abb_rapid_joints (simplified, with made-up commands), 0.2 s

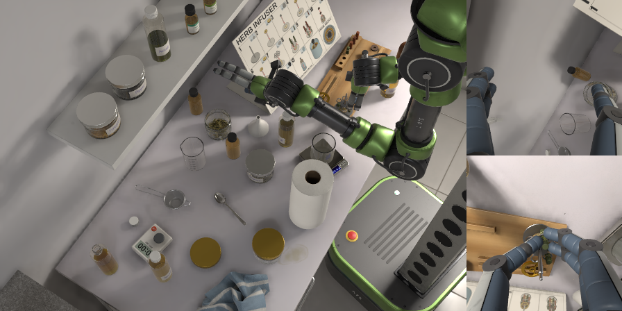R joints -50 -3 90 -35 -94 -74, 353 16 73, 0 9 -100, -56 83 8, 3, tips 0 -11 145, 12 8 146, -12 12 146. L joints 22 -10 122 21 -84 4, 550 335 305, 92 14 -36, -27 -43 -86, 126, tips 0 75 145, 12 -74 147, -12 -74 147. Torso joints 751. Base. Camera -200 951 1588, 39 -30 -87, -68 -74 -5
T_ROB_R: MoveAbsJ [-49.7,-2.9,90.0,-34.9,-94.3,-73.5], v10, fine, tool0;
T_ROB_R: g_MoveTo 3.2;
T_ROB_R: Set_thumb [0.0,-10.6,145.0];
T_ROB_R: Set_index [11.5,7.8,145.8];
T_ROB_R: Set_middle [-11.5,11.6,146.4];
T_ROB_L: MoveAbsJ [21.8,-10.4,121.6,21.1,-83.8,3.5], v10, fine, tool0;
T_ROB_L: g_MoveTo 126.1;
T_ROB_L: Set_thumb [0.0,75.2,145.4];
T_ROB_L: Set_index [11.5,-74.1,146.5];
T_ROB_L: Set_middle [-11.5,-74.1,146.5];
Set_torso [751.1];
Set_base [0.0,0.0,0.0];

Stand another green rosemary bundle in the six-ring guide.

T_ROB_R: g_MoveTo 2.5;
T_ROB_R: Set_index [11.5,8.2,145.6];
Set_base [0.0,-0.1,0.0];
